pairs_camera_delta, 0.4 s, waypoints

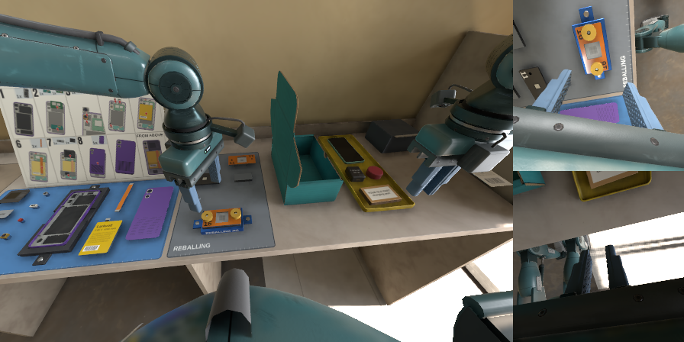R 306 30 346, 1 74 67, 100 -7 7, 20. L -101 39 375, -1 73 68, -32 64 -70, 70. Base. Head -6 42. Camera 1210, 0 -74 -67

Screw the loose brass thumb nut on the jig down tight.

R: position x=+0 y=+0 z=+0 | L: position x=-17 y=-6 z=-12 rotation rx=-0.2 ry=-0.1 rz=+0.1 | base forward=+0 left=+0 turn_left=+0.0 | head pan=-0.1 tilt=+0.0
